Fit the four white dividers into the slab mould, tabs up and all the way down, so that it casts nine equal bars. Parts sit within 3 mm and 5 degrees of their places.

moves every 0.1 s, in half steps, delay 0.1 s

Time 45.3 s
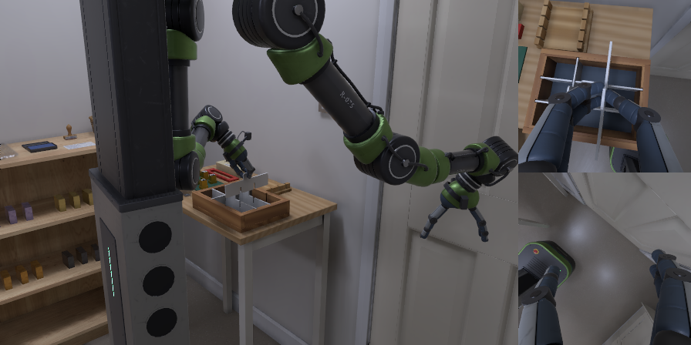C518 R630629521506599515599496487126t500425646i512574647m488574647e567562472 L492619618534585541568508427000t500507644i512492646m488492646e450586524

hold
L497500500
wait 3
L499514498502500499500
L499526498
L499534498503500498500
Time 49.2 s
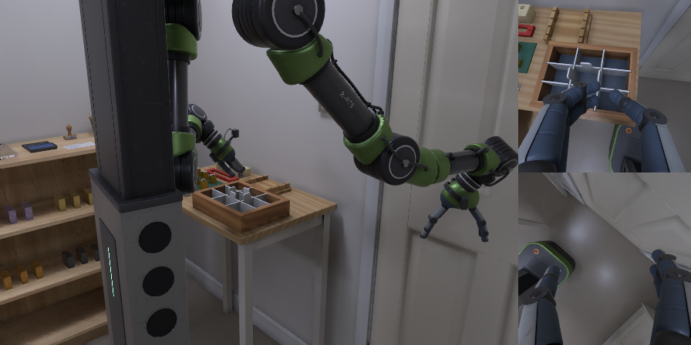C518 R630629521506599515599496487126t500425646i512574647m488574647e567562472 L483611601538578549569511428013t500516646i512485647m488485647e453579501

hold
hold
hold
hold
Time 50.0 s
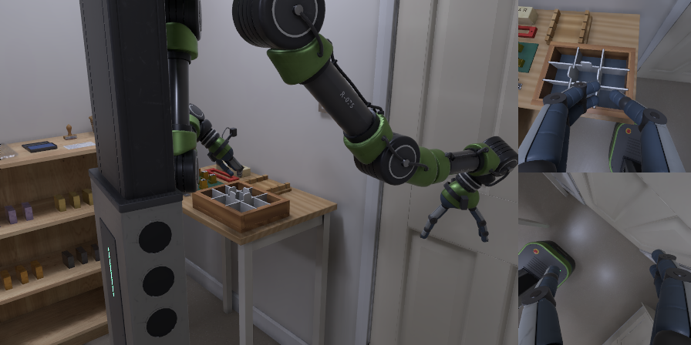C518 R630629521506599515599496487126t500425646i512574647m488574647e567562472 L483611601538578549569511428013t500516646i512485647m488485647e454579501

hold
hold
hold
hold
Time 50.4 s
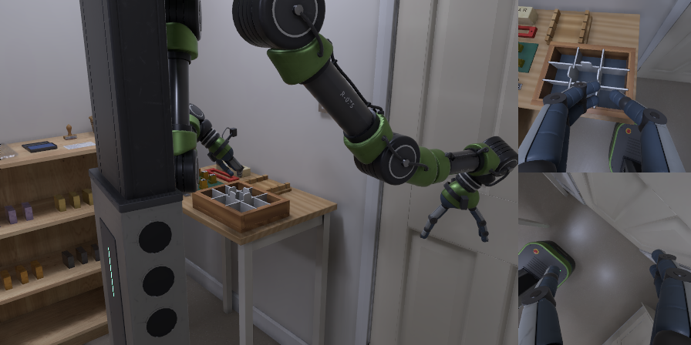C518 R630629521506599515599496487126t500425646i512574647m488574647e567562472 L483611601538578549569511428013t500516646i512485647m488485647e454579501

done
